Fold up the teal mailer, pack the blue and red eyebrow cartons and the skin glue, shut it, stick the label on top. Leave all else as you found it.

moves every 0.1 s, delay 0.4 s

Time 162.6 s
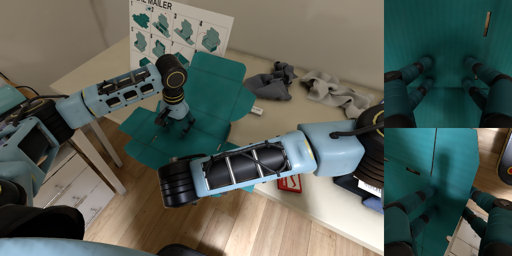C552 R504629301511591540476541412043t518474631i519532632m481527631r481473631e570554279 L490627345500600500411500546043t519529631i519470631m481470631r481529631e423580309 E520552

R505478521496513502500i500488498
R507482524497513502500i500489498m500497499
R509486526497510502500i500489498m500496499 Lr500501501
R512491527497506501500i500489498e505496499
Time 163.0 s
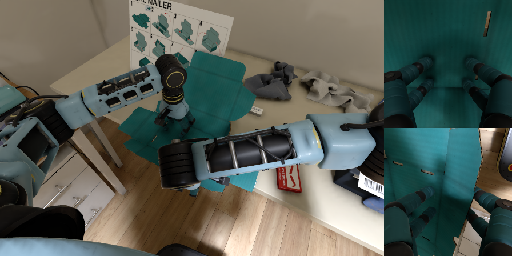C552 R505621304513592537469539413042t518474631i519532632m481529632r481473631e571551279 L490627345500600500411500546044t519531631i519470631m481470631r481530631e423580309 E520552

R514497528497502502500i500489498m500495499e506497499 Lt500503501
R515502527497501502500
R514508526497500502500i500490498m500495500
R513512524 Lr500502500
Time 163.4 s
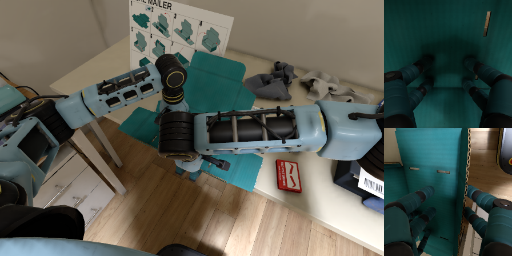C552 R507616311516594531457535417039t518474631i519528631m481529631r481473631e572550279 L490627345500600500411500546044t519531631i519470631m481470631r481529631e423580309 E520552

R510510517499500501500m500496500 Lt500503501
R505505508
R498494495501500500500i500494498 Lr500502501
R493485483502499500500t500501500i500496499m500497499r500501499 Li500495501r500501500
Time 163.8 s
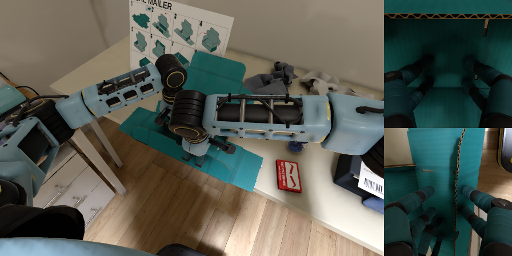C552 R511617319514595527455530416035t518474631i519525631m481527631r481473631e574551279 L490627345500600500411500546044t519531631i519470631m481470631r481529631e423580309 E520552

R492475471504498504500t500508498i500488497m500487496r500513496 Lr500500501
R496471462504497508500i500490498m500488497r500513497 Lr500499500
R504480456505496511500t500505499i500494499m500493499r500508499 Lt500503501r500499500
R511494452504496513500t500497501i500506502m500506502r500495502 Lm500497500r500500499
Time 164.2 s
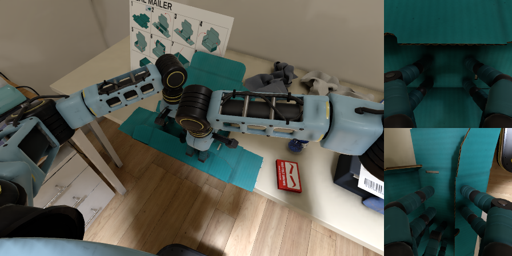C552 R512617320514596526455529416033t518474631i519523630m481526631r481473631e574551279 L490627345500600500411500546044t519530631i519470631m481470631r481530631e423580309 E520552

R515507449504496514500t500496502 Lr500500499
R517513447504496514500 Lr500500501
R518516447504495514500 Lr500500501
R517516450503495513500
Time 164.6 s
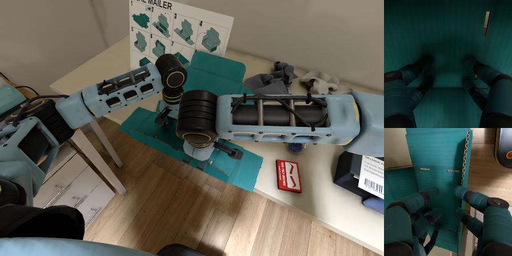C552 R511609308504595532455530416018t518481629i519515629m481516629r481484629e585548275 L490627345500600500411500546044t519530631i519469631m481469631r481530631e423580309 E520552

R512512464
R506506480500498505500 Lt500502500m500498501
Li500495501
Lr500499500
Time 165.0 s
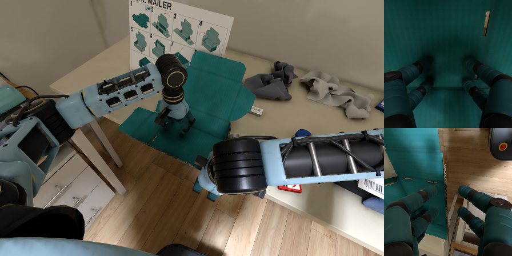C552 R516613291487592537455528416030t518477631i519522631m481523631r481478631e600553267 L490627345500600500411500546044t519530631i519470631m481469631r481530631e423580309 E520552

hold
hold
R503521506 Lt500501501m500499501
R507537513e503515496 Lr500499500
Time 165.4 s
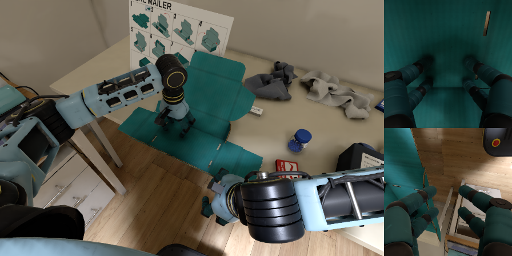C552 R518615284481591538455526415030t518477631i519523631m481523631r481477631e604555264 L490627345500600500411500546045t519531631i519470631m481469631r481530631e423580309 E520552

R511533521e506510494
R513515526 Lm500500501
R510501529
R505497530
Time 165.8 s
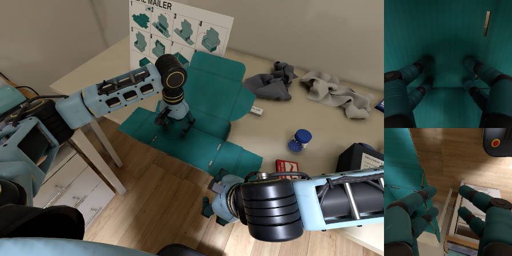C552 R519621286481591537455526415030t518477631i519523631m481523631r481477631e604557264 L490627345500600500411500546045t519531631i519470631m481469631r481530631e423580309 E520552

R495496529
R486497525r500498500 Lt499500500
R477498520r500498501 Lm500500501
R473499517t500505500i500496500m500496500r500503501
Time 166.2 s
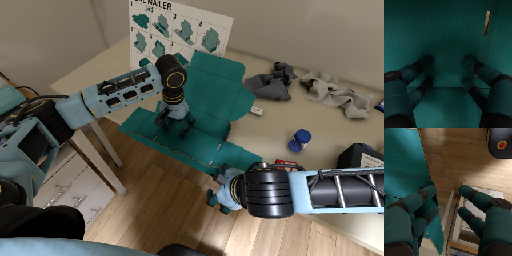C552 R522624295481591537455526414030t518477631i519523631m481523631r481478631e606557262 L490627345500600500411500547045t519531631i519470631m481469631r481530631e423580309 E520552

R472500514r500503501 Lm500501500r500501500
R474501512t500505500i500495500m500496500r500502500 Lt500499500
R479501510t500505500i500496500m500496500r500499500
R486502509i500496500m500496500
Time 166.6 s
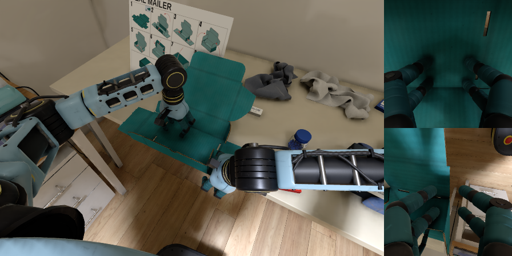C552 R516623302481591537455526415028t518478631i519522631m481522631r481478631e600557267 L490627345500600500411500546045t518531631i519470631m481469631r481530631e423580309 E520552

R493502508i500497500m500496500
R498502506t500506498i500491497m500491497r500512497
R500501504t500513494i500480491m500479491r500525490 Lm500502501
R501501503t500517491i500473485m500472485r500531485 Lt500499501
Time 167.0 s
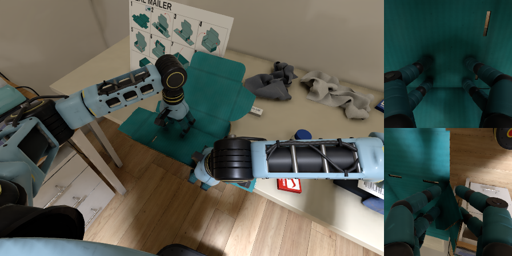C552 R509624306481591537455526415016t518484631i519517631m481518631r481479631e593558271 L490627345500600500411500547045t519531631i519470631m481469631r481530631e423580309 E520552

Rt500494502i500503502m500503502r500498502
Rt500483504i500513503m500513503r500488503 Lt500498501
Rt500478504i500517503m500518503r500484503 Lm500503500
Rt500488502i500515502m500516502r500485502
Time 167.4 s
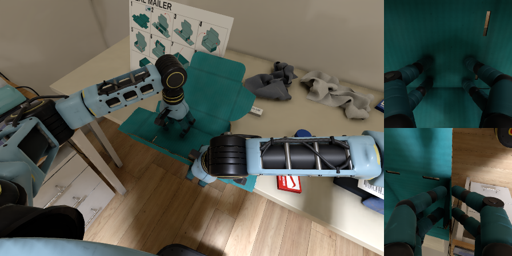C552 R508624307481591537455525414000t518495627i519510629m481509628r481490628e592559272 L490627345500600500411500546045t519531631i519470631m481469631r481530631e423580309 E520552

Rt500497500i500505500m500505500r500489500
Rt500502500i500499499m500499500r500494500 Lm500504500
R499498499r500499500 L499511498500500500500
R498492497r500505500
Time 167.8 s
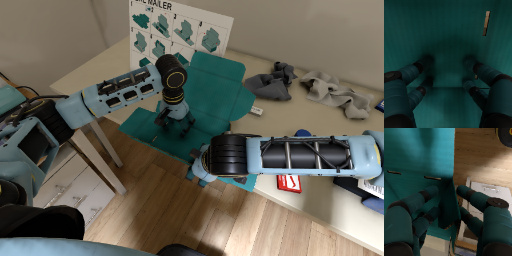C552 R509624308481591537455526415033t518475631i519524632m481525631r481476632e592559272 L490627345500600500412500547045t519530631i519470631m481469631r481530631e423580309 E520552

R498475492r500506500 Li500496501
R498459489500501500500m500499500r500506499 L499509498t500498500i500498501m500502500r500499500
R498460493498507501500 L499502498t500491498i500512498m500514498r500487498
R498471501495513503500m500498499r500503499 L499493499500499500500t500483496i500525493m500525493r500475493
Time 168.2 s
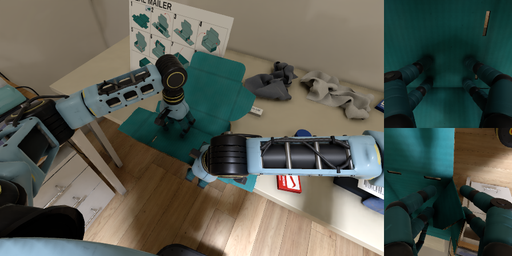C552 R508623307481591538455526415031t518477631i519524631m481524631r481471632e592558272 L490627345500600500412500547045t519530631i519470631m481469631r481530631e423580309 E520552

R497483507493519505500r500501500 L497484500499495500500t500477492i500534487m500533487r500468487
R497488510492521505500 L495476502498489499500t500506502i500493502m500493502r500509502
R497491510493522505500e491498505 L491476503496483499500t500514504
R498494509494518505500 L489482505496482499500i500479506
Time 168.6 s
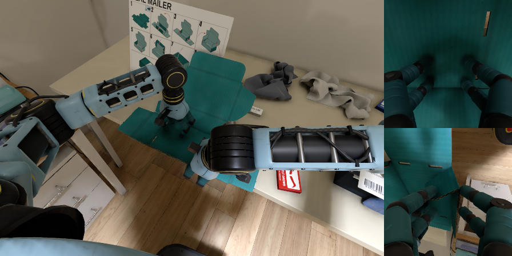C552 R508612305482591537449524417031t518477631i519524631m481524631r481477631e592553271 L489627344500600500411500546026t519522630i519479630m481479629r481519629e423580308 E520552

R499497506 L491490504
hold
Lm500498500
R501500499500501500500
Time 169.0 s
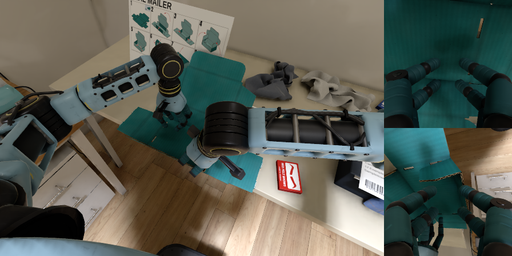C552 R507608308485593533429513430031t518477631i519524631m481523631r481477631e589553273 L487620345501600496405502532034t519527631i519476631m481476631r481524631e422578308 E520552

hold
hold
R500499499500501500500 L499498499500498500500
R500498501499504501500 L497497500499496499500
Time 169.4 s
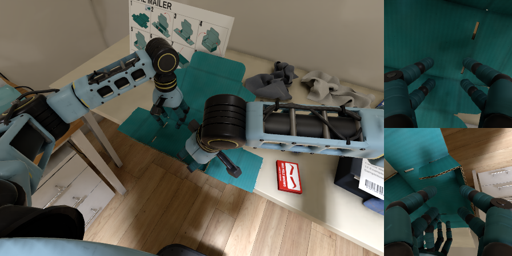C552 R507608309485594532426511433031t518477631i519524631m481523631r481477631e589553273 L486619346502600495404503527039t519528631i519472631m481472631r481528631e421577308 E520552

R499498505497510502500 L490496504498489499500
R499499509495515504500 L483495508496483498500
R498499512494519505500 L478495511495478498500
R498499514493521506500 L476495511494477498500
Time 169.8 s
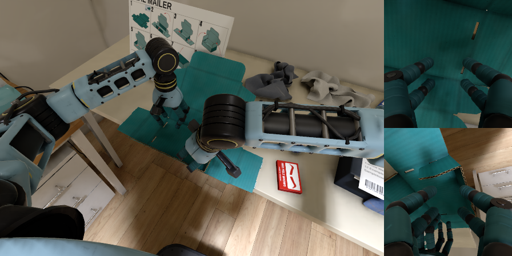C552 R507608309485594532425510435031t518477631i519524631m481523631r481477631e589553273 L485619346502600495403503525039t519528631i519472631m481472631r481528631e421577308 E520552

R497499514493522505500 L477495511494476499500
R498500514493522505500 L476496511494476499500
R498500514493522505500 L476496512495476499500
R498499514493521506500 L476496512495476498500
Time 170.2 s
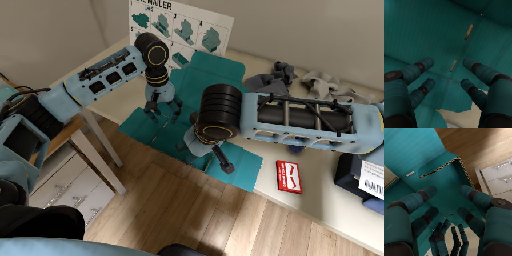C552 R506608313487595528413502450031t518477631i519524631m481523631r481477631e586554274 L479617349506599490400506503039t519528631i519472631m481472631r481528631e418576306 E520552

R498499514493521506500 L476495512495477498500
R498500514493521506500 L476496512495477499500
R498502513493522506500 L477497513494476499500
R498504512493522505500 L480500515494476499500
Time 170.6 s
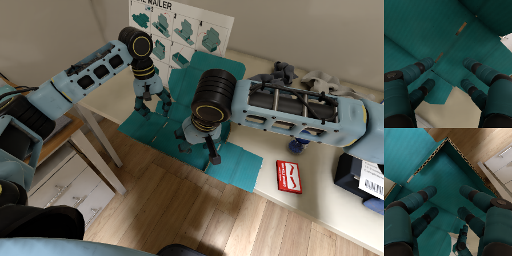C552 R505608318488597522404494474031t518477631i519524631m481523631r481477631e582556275 L471616353511598486404507475039t519528631i519472631m481472631r481528631e415575305 E520552

R499507511493522505500 L484503518495476498500
R499510508493521505500 L489507520495476499500
R500513505494521506500e495507501 L495510521495476499500
R500514502494521506500 L501512521495476499500
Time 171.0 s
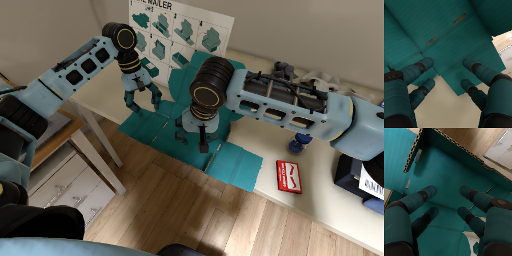C552 R504608323486598517401486500031t518477631i519524631m481523631r481477631e579558276 L463615358518597483414506449039t519528631i519472631m481472631r481528631e413574304 E520552

R500514501493522506500 L505513521495477499500
R501514500493521505500 L507514520496477499500
R501514499495515503500 L507515520497481499500
R501515498 L507514519498487499500
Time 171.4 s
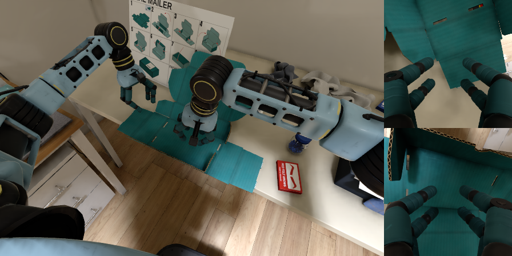C552 R504612325484598513405481526031t518477631i519524631m481523631r481477631e577560276 L461618366524595482432503426039t519528631i519472631m481472631r481528631e416575306 E520552

R500515498 L506509513499493500500
R500515499 L504504506500497500500
R500515499
R501514499
